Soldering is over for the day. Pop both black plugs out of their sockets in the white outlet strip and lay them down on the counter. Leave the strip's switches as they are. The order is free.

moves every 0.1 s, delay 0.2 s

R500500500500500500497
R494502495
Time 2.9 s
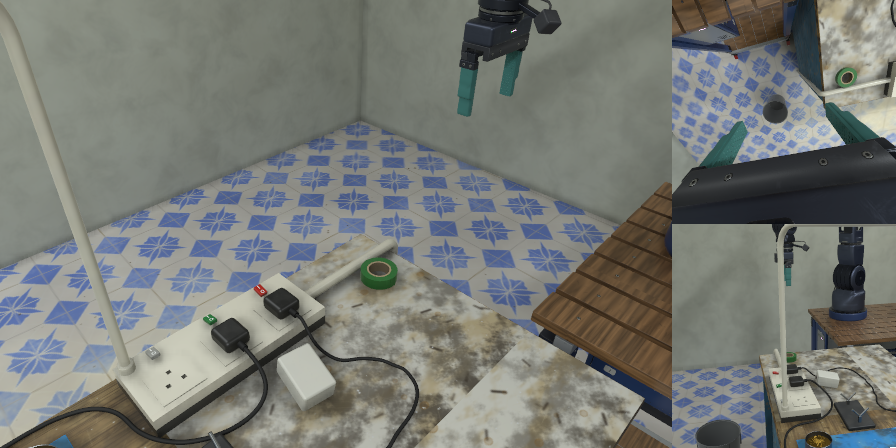C533 R558577455500600500429500430110e661449434

R485506489500500500492
R471512479
R459517470500500500495
R450521464
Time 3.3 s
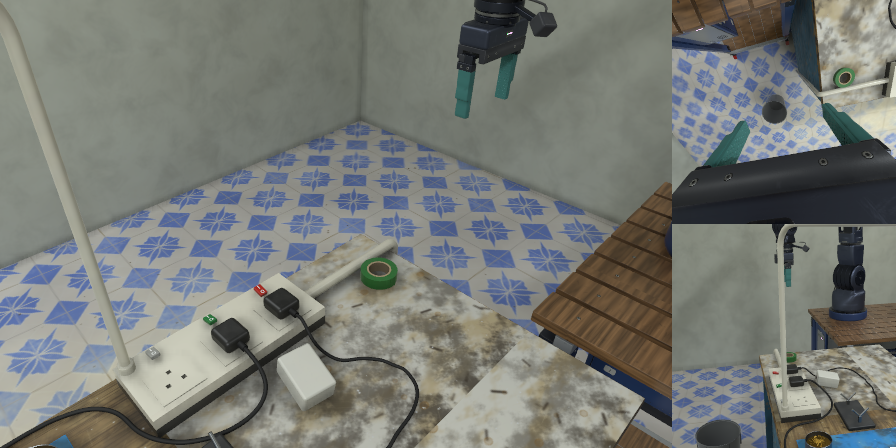C533 R556578453500600500429500430102e659449434

R447522461500501500495
R445523460
R445523459500500500495
R445523459
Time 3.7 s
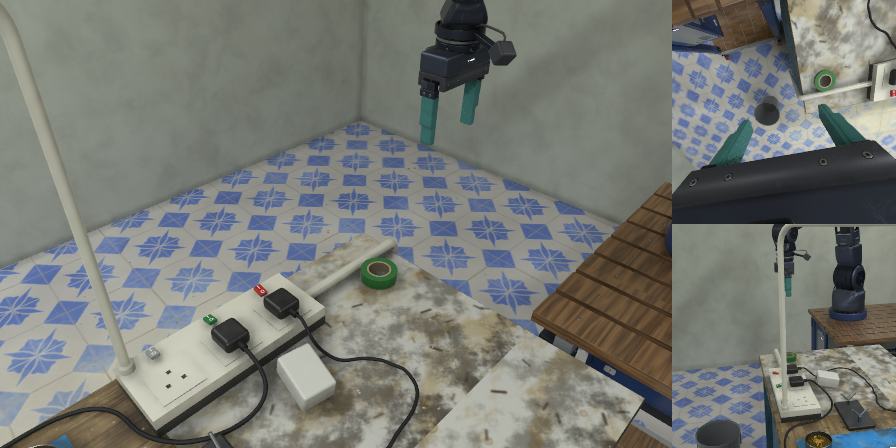C533 R540585441500600501429501430092e643451436

R445523459499500501495
R445522459
R445523460499501501495
R444522460
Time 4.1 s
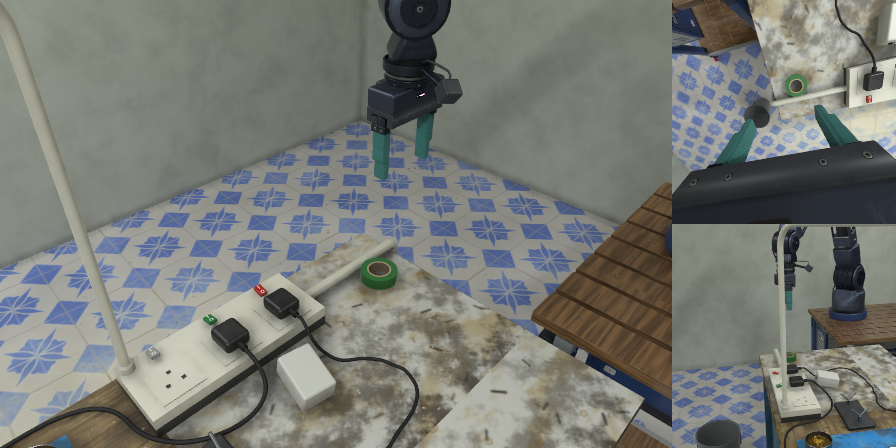C533 R521592428500600500429500430082e622456436

R444523460500501500493
R445524460
R446525460
R449529462
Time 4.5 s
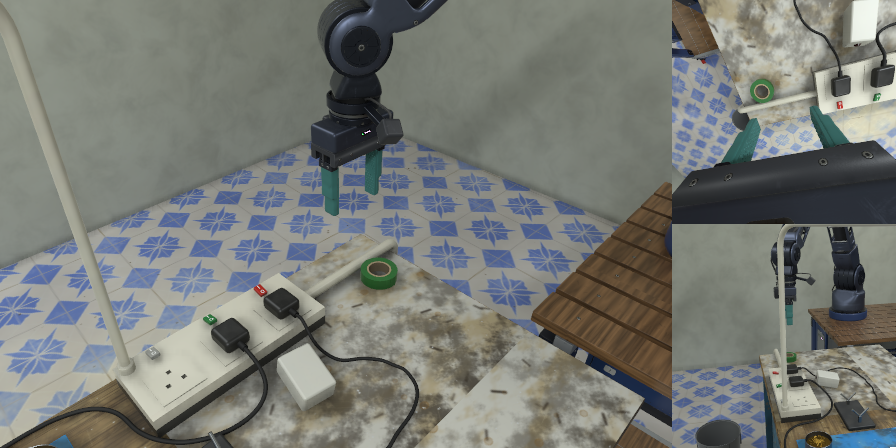C533 R502600414501600500428500431070e603465433

R452534465
R462535472
R472531480
R484521488
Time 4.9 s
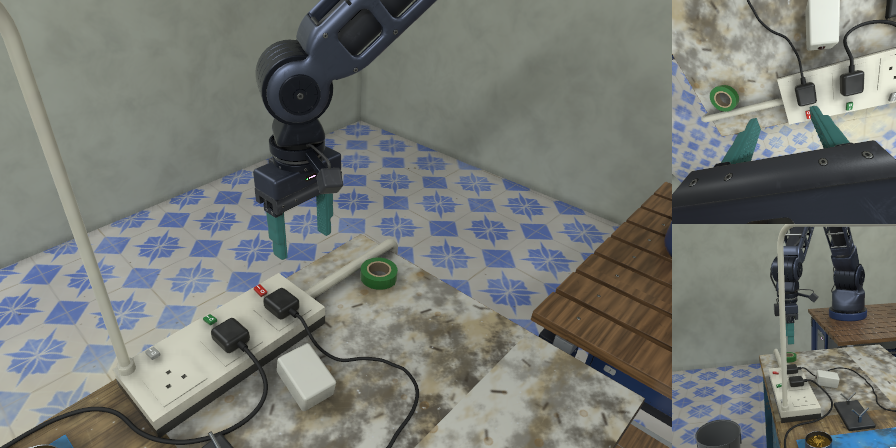C533 R485610402501600500428501431070e586476427

R492511495
hold
hold
hold
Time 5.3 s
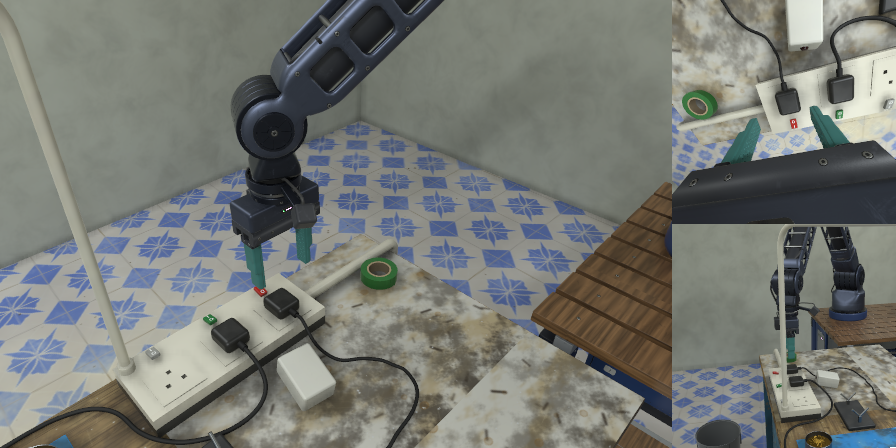C533 R480617398500600500428500431070e577484424

hold
R500500500
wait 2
R499511498500499500495
R498522496500499500491
R498531494
R499532495500499500488
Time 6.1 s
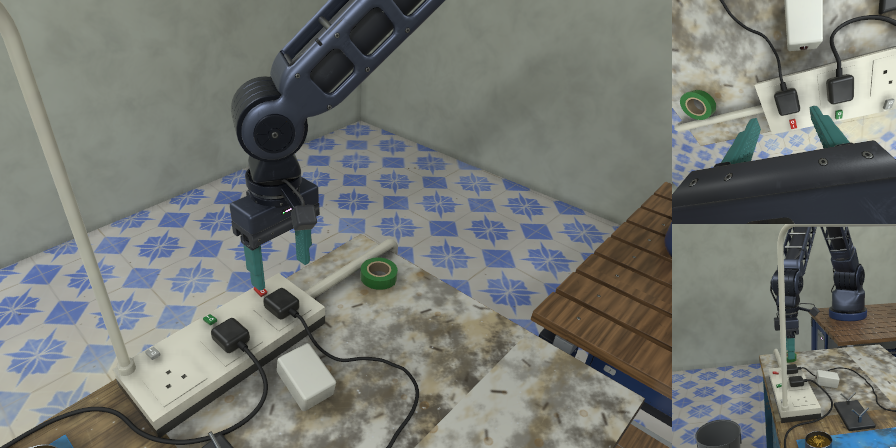C533 R479618398500600500428500430070e577484424

R499529497
R500524499
R500515500
R500507500
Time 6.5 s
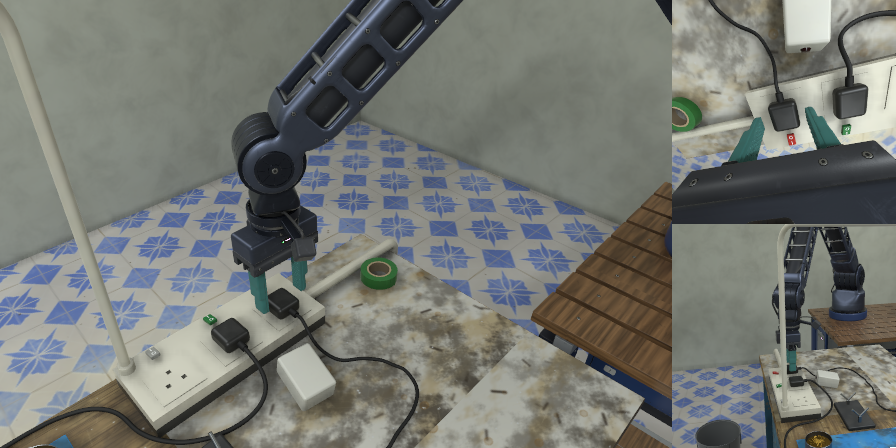C533 R479629396500600500429500430058e571489422

hold
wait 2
R500500500500500500460
R500500500500500500460
R500500500500500500460
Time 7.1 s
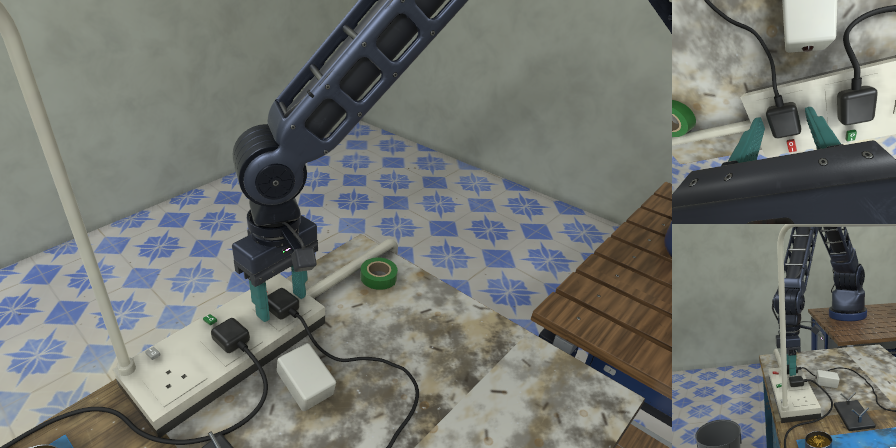C533 R479632396500600500429500430058e570491422

hold
R500499500500500500460
R500499500500500500490
R500499500500500500490
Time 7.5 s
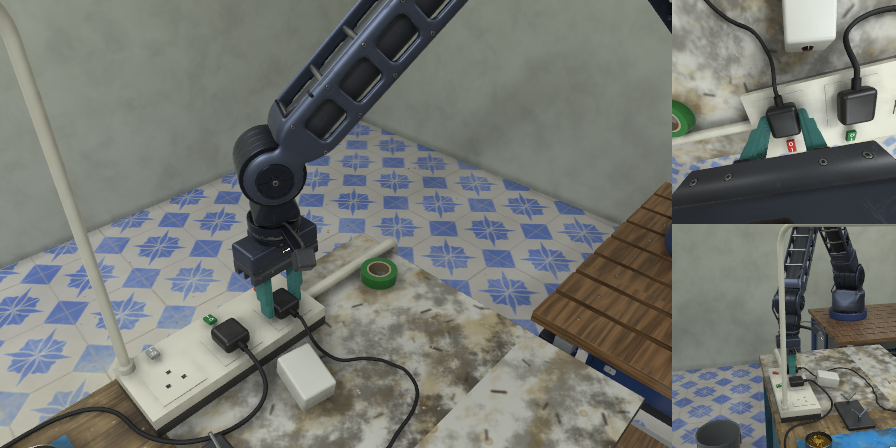C533 R479632396500600500429500430039e570491422

R500494500500500500490
R500488500
R500482500
R500476500
R500473500
R501477500
R501488500
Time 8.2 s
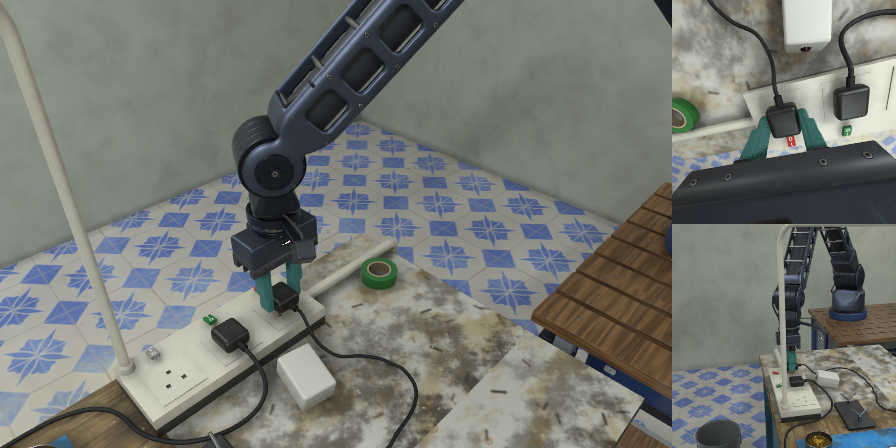C533 R479627396500600500429500430039e571489422

hold
R500498500
hold
hold
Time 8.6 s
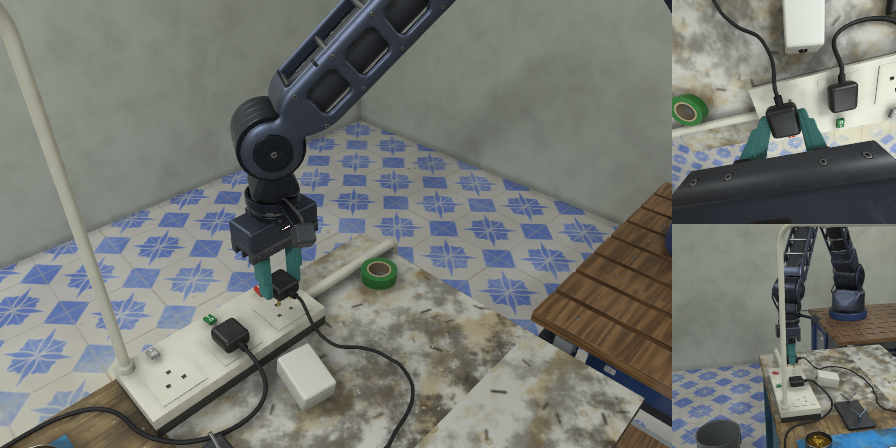C533 R479622396500600500429500430039e574487423

R510500499500501500500
R521500498500503500500
R536499496500506500500
R547500495500508500500
R555500494500509500500
R557504494500509500500
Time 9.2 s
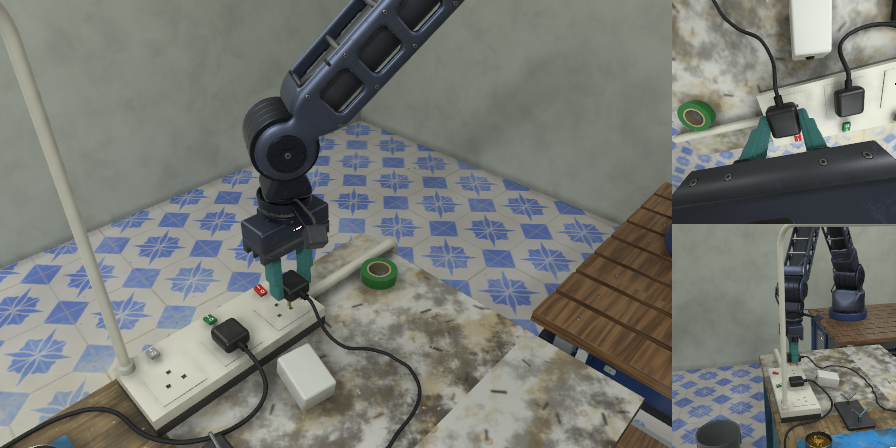C533 R484623395500600500427500432039e577484422

R546516496500507499500
R531528498500505499500
R515533498
R506529499
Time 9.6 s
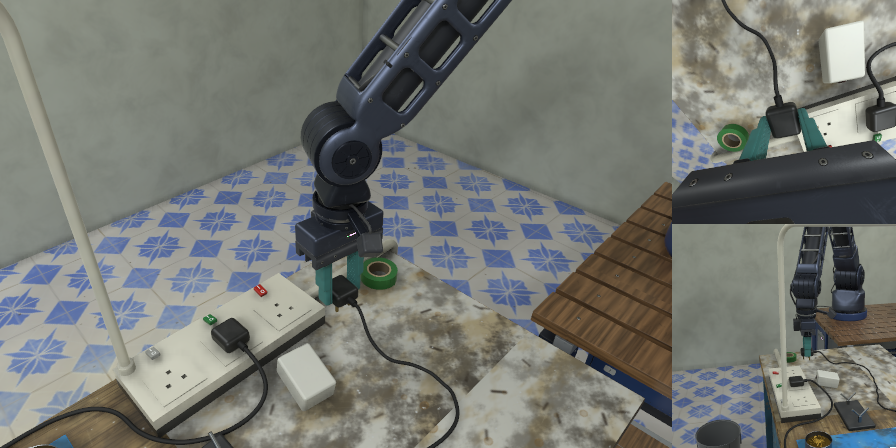C533 R502624394499600500420499439039e586476420

R502522500
R500516500
R500510500
hold
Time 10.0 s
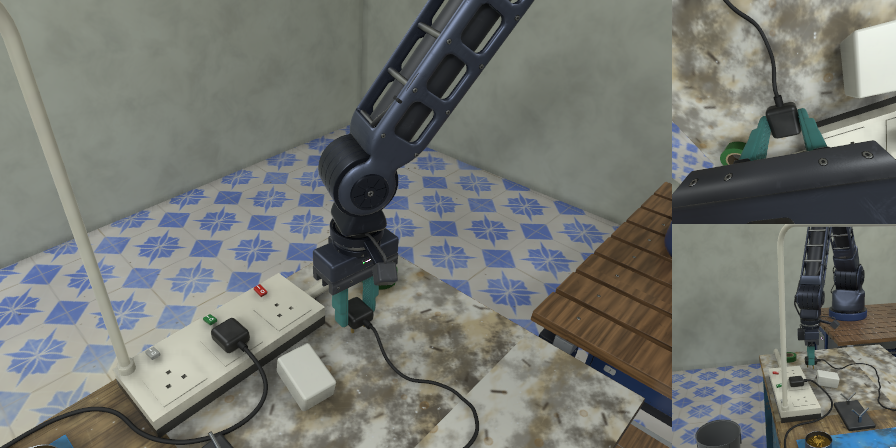C533 R506634393500600500419500441039e582480418

hold
hold
R500500500500500500519
hold
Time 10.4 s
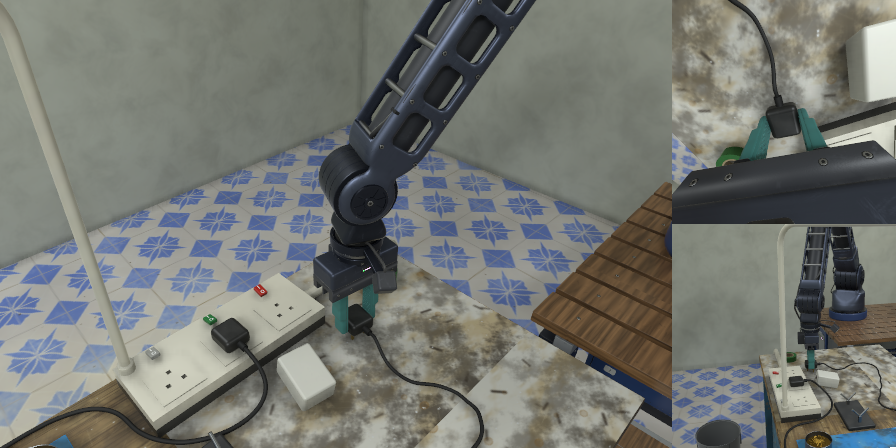C533 R506637393500600500419500441039e581481417

hold
hold
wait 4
R500488500
R499475500
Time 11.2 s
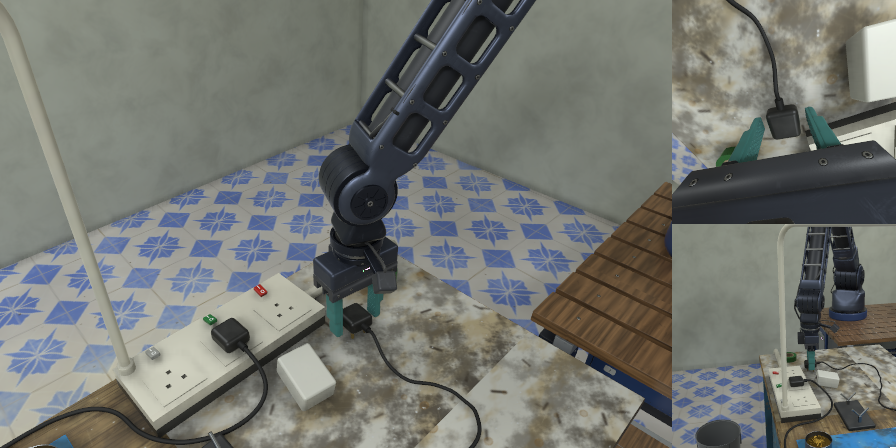C533 R506637393500600500419500441058e581481417

R495458498
R487451496
R470458491500497500500
R453473486500495500503
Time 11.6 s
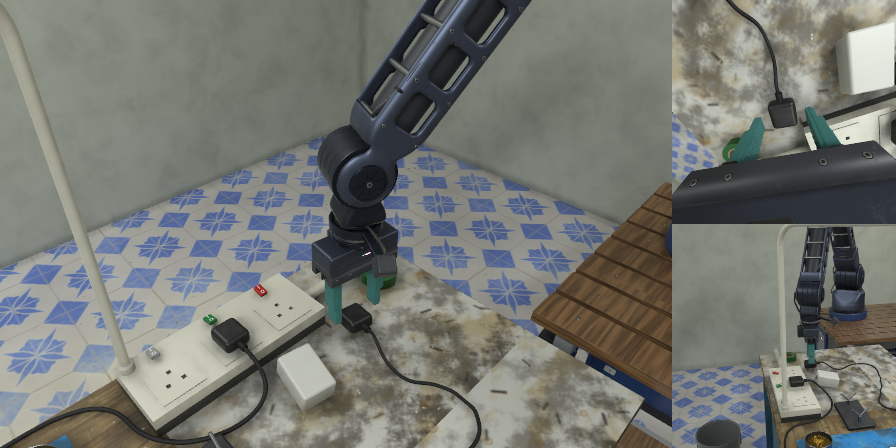C533 R505628393500600500419500441058e585478418

R441488482500493500500
R436496480500493500500
R435499480500493500500
R435502480500493500500
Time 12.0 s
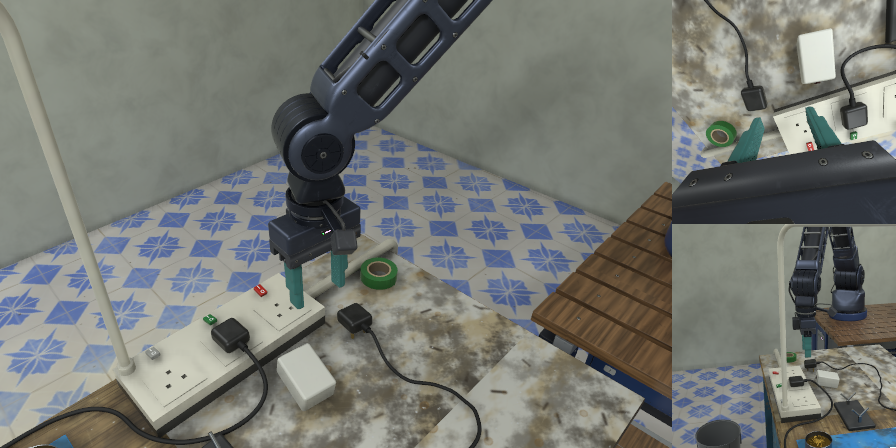C533 R490619388500600500423500437061e583479418

R440507482500494501500
R449515485500495501500
R467523490
R483528495500498501497
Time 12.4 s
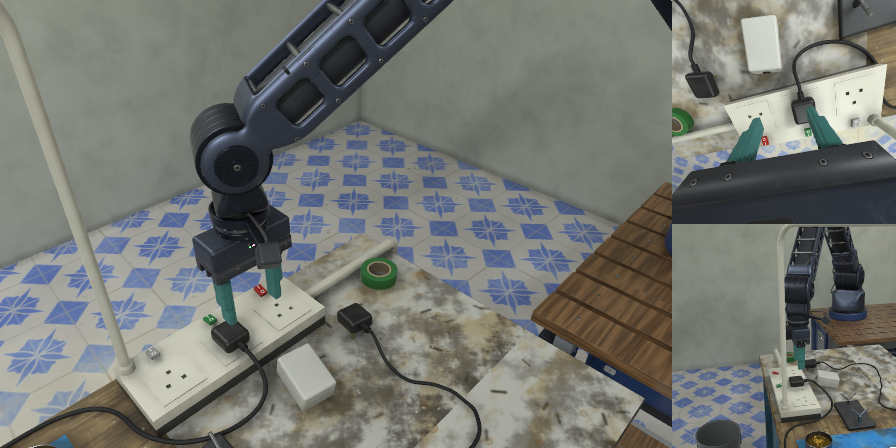C533 R469620382501600500428500431061e570492415

R495527498
R499524500
R501515500
R501508500
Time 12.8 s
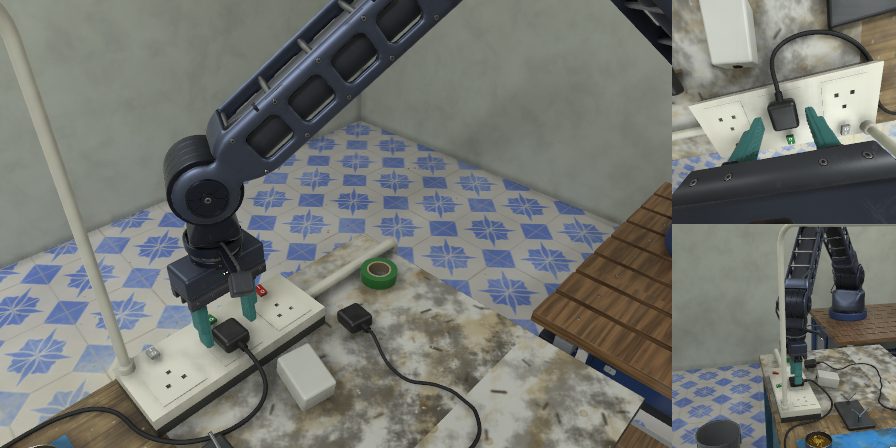C533 R463629380500600500429500429058e562501413

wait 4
R500500500500500500460
R500500500500500500460
R500500500500500500460
hold
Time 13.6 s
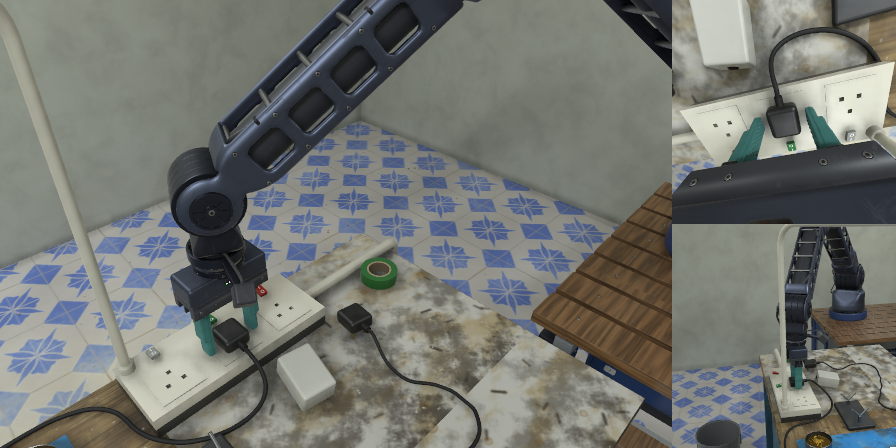C533 R463631380500600500429500429058e561502413

R500499500500500500460
hold
R500497500
R500491500
R500485500
R500479500
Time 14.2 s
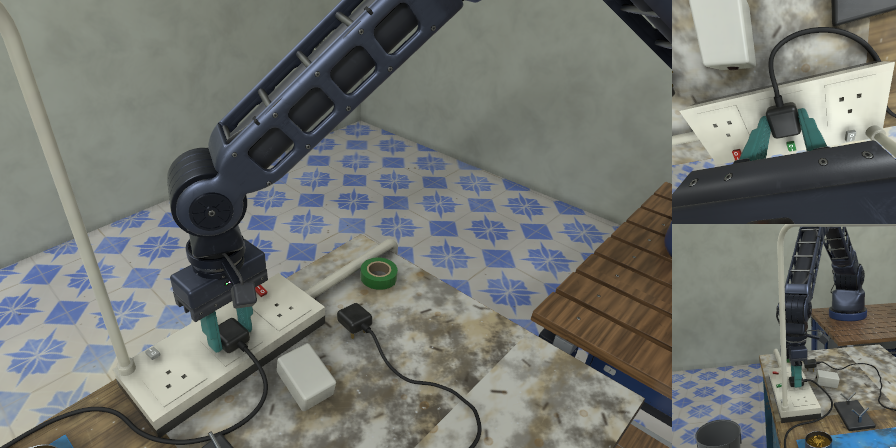C533 R463632380500600500429500429039e561502413

R500474500
R500473500
R500483500
R500491500
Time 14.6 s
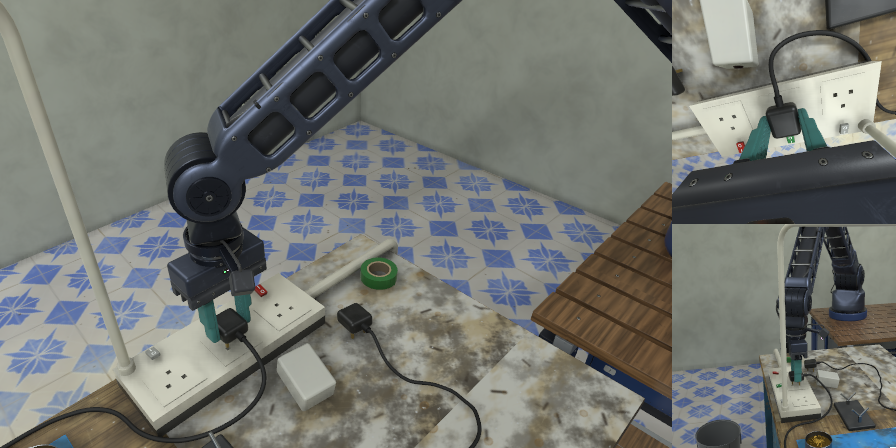C533 R463626380499600500429500429039e563500413

hold
hold
hold
R502488498
R504476494
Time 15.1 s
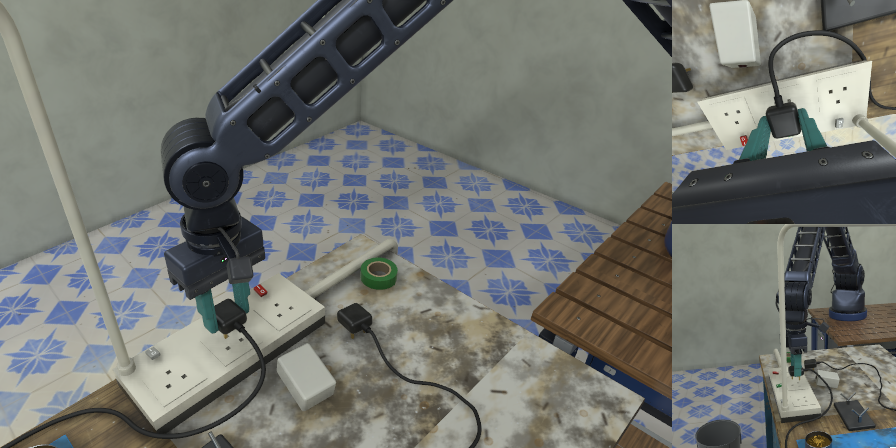C533 R463623380500600500429500429039e564498413

R508464486500502500500
R512462478500505499500
R515470473500512499500
R517481472500518499500
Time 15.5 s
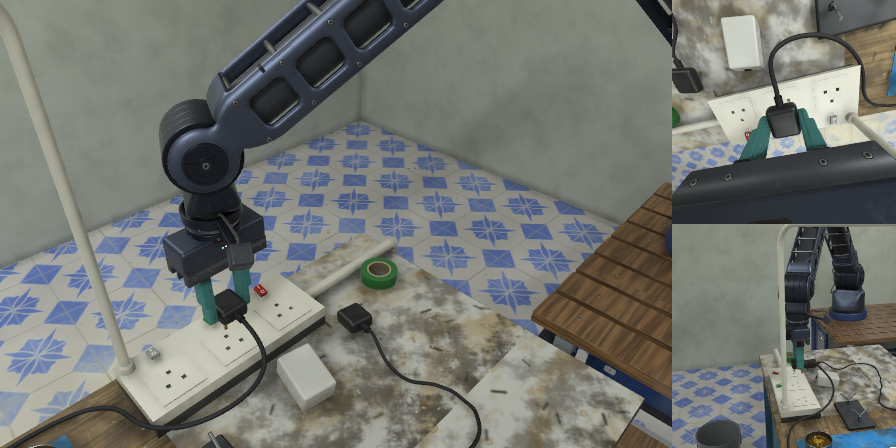C533 R464615378500600500429500430039e567495413

R518491470500522500500
R520497466500523500500
R521499463500524500500
R522499462500524500500
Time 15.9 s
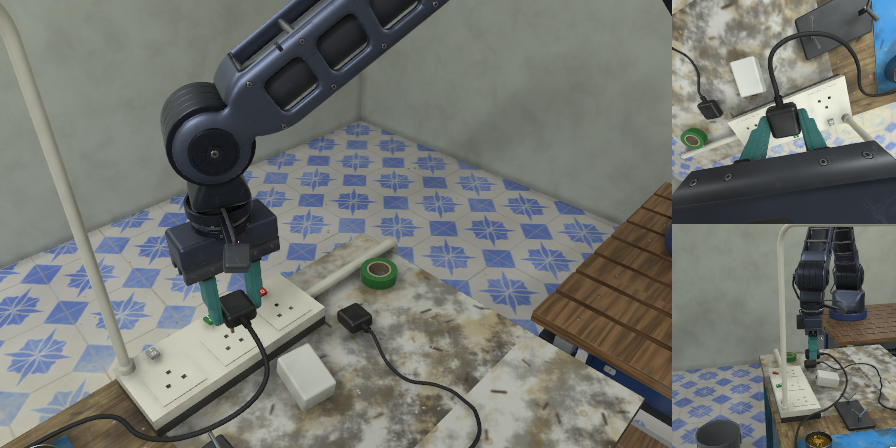C533 R470609368500600500416500446039e572491408

R520502465500524500500
R518507468500523500500
R515522474500518500500
R513537478500512500500
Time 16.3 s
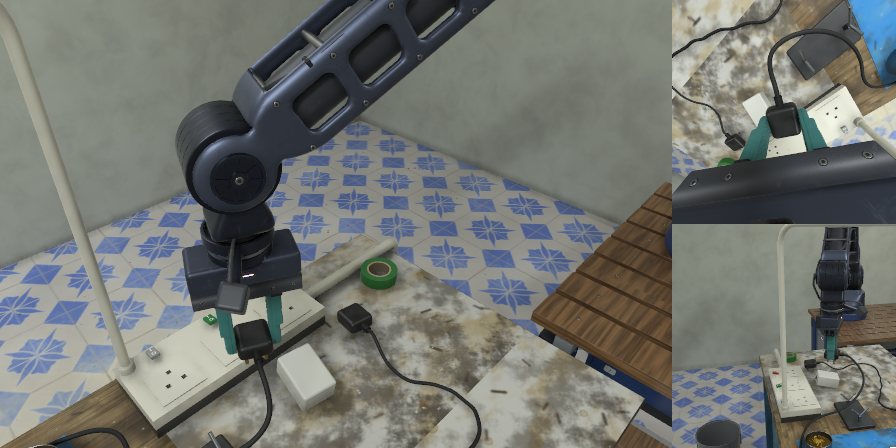C533 R477609356500600500404500471039e577489399

R509551486500506500500
R504556493
R501551498
R500540499
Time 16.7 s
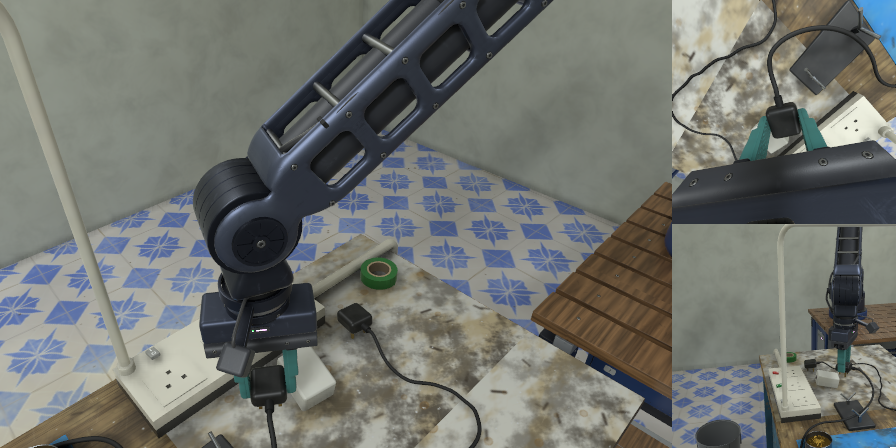C533 R481621349500600500401500485039e577492392

R500528500
R500519500
R500512500
R500505500
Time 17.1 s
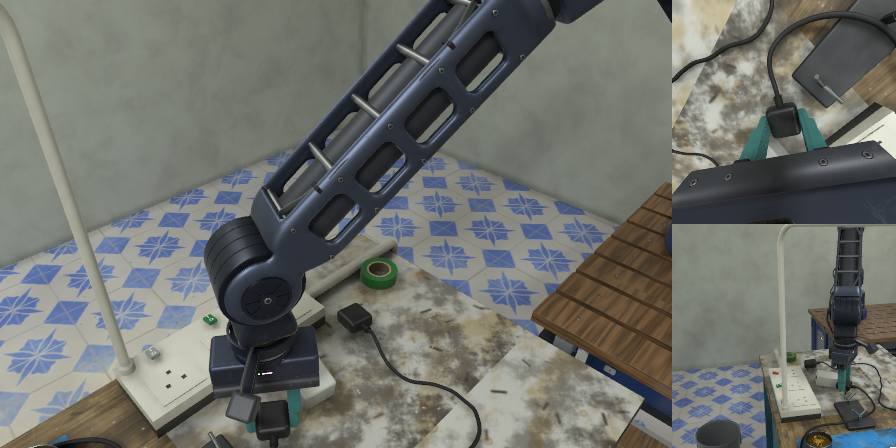C533 R481635349500600500401500485039e571499389

hold
hold
R500500500500500500517
hold
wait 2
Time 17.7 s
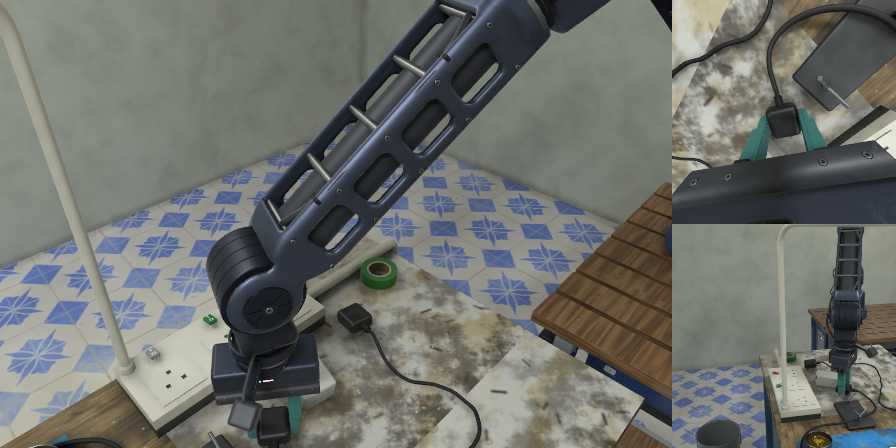C533 R481637349500600500401500485039e570500389

hold
hold
R500498500
R500490500
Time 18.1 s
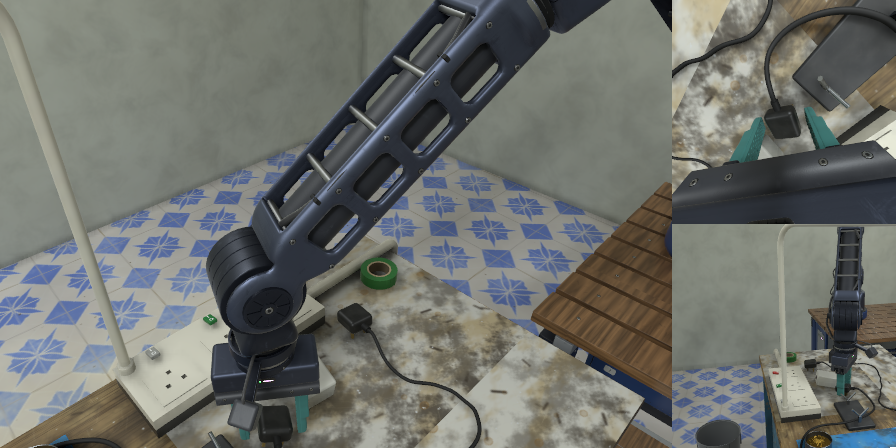C533 R481637349500600500401500485056e570500389

R500478500500500500509
R500463500e512482509
R500452500500500500526
R500447500
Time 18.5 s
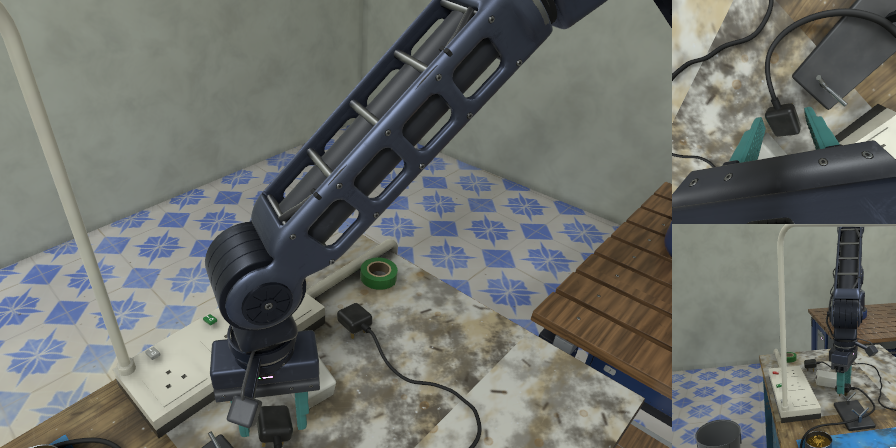C533 R481634349500600500401500485056e571499389

R500447500500500500519
R500456500
R500467500
R500481500
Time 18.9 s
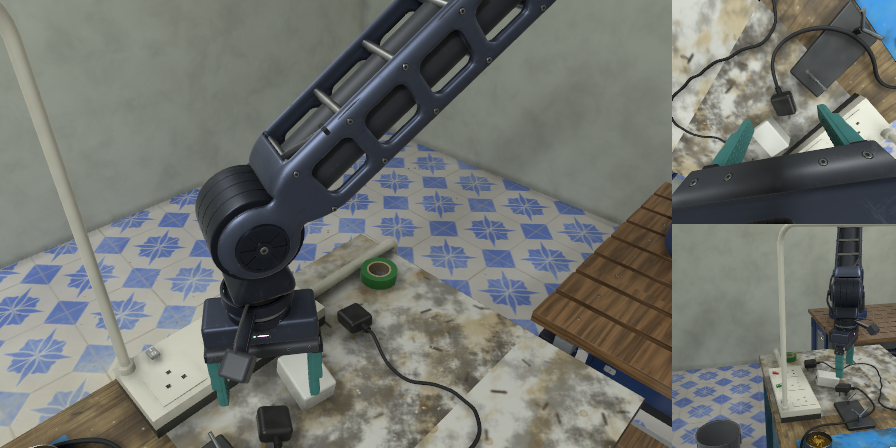C533 R481618349500600500401500485090e577492392

hold
hold
hold
hold
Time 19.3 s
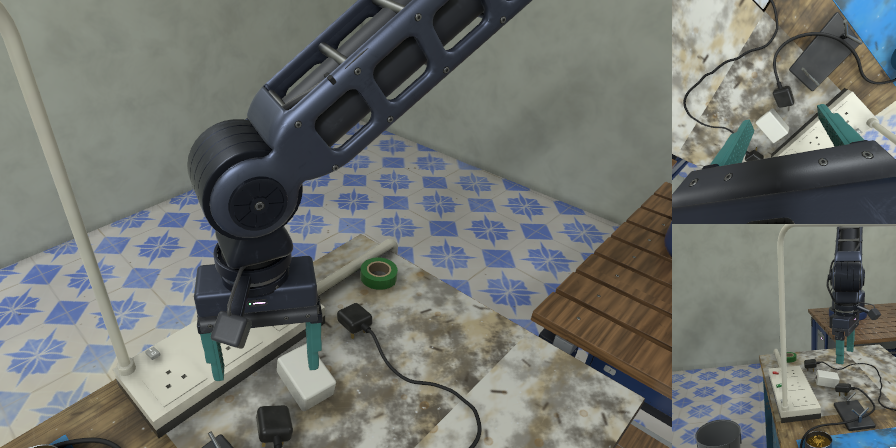C533 R481609349500600500401500485090e580488393

hold
hold
hold
hold
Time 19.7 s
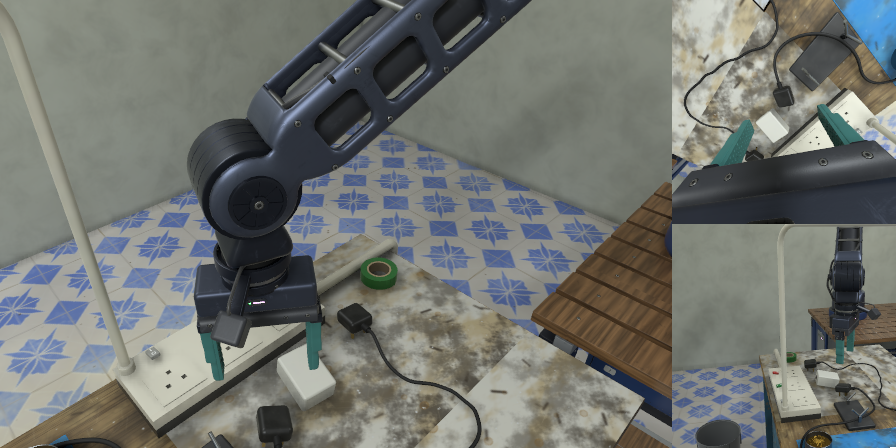C533 R481609349500600500401500485090e580488393

hold
hold
hold
hold
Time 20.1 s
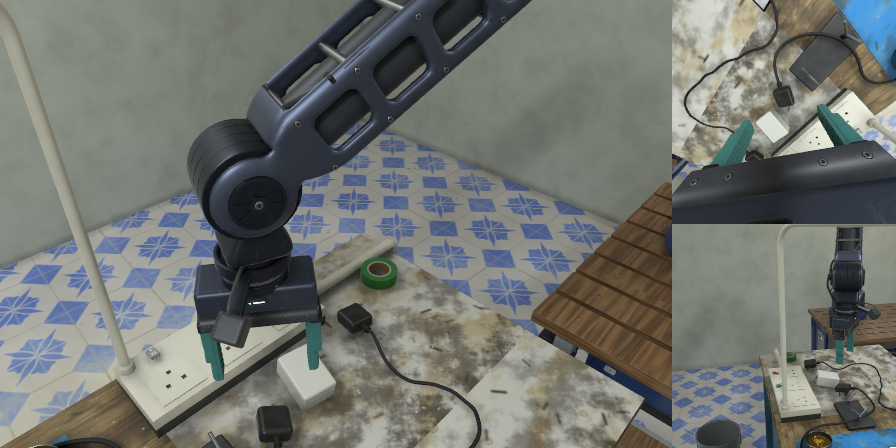C533 R481609349500600500401500485090e580488393

done
